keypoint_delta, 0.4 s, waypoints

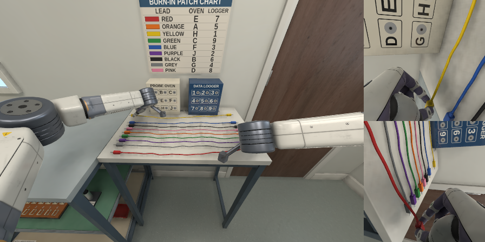R 288 342 334, 70 71 8, -11 0 99, 1, tips 15 35 124, 16 58 125, 6 44 67, -9 40 59, -21 40 53. L -263 354 586, -71 71 5, -7 0 -100, 0, tips 15 -37 124, 17 -58 125, 6 -44 67, -9 -40 59, -21 -40 53. Base. Head 0 34. Camera 399, 0 56 83, 100 0 0

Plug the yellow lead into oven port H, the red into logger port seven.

R471476524492499556483499545t502510497i502490497m500501496r499502498l500501498 L506466442506500553519501550t502485495i502516494m500499496r499498497l500499499 B500500500 E499500
